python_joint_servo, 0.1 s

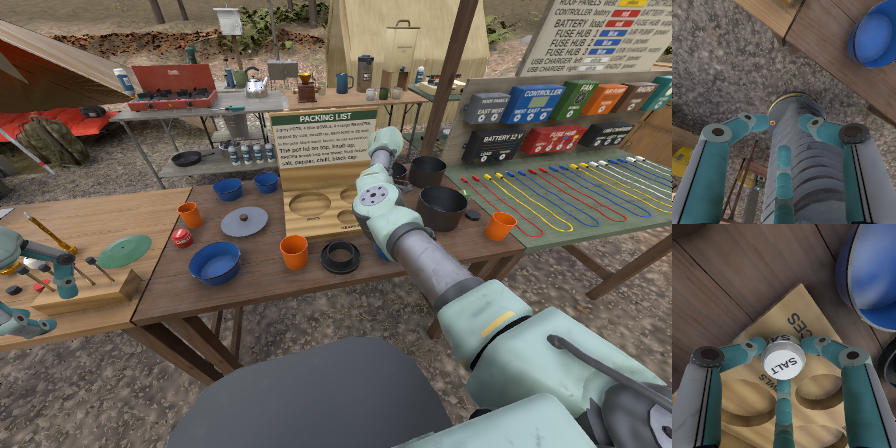R joints 79 -8 66 43 74 119 1, 659 -309 45, 0 0 -100, -30 95 0, 46, tips 0 -32 146, 27 15 146, -27 15 147. L joints 121 67 -94 123 -114 130 -19, 353 330 241, 0 0 -100, 86 -50 0, 40, tips 0 28 147, 24 -14 147, -24 -14 147. Torso joints 273. Base. Head -15 42. Camera 107 -20 535, 71 -19 -67, -26 -97 0
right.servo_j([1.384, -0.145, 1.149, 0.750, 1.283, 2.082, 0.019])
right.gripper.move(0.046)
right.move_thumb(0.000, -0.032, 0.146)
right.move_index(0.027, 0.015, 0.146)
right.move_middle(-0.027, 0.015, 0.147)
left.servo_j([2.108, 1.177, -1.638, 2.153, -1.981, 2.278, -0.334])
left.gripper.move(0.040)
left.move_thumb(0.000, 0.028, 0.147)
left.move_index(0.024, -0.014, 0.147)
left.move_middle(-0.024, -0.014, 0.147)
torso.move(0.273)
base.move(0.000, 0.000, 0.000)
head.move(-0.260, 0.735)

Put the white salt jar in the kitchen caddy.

right.gripper.move(0.050)
right.move_thumb(0.000, -0.035, 0.146)
right.move_index(0.029, 0.016, 0.146)
right.move_middle(-0.029, 0.016, 0.147)
left.move_thumb(0.000, 0.027, 0.147)
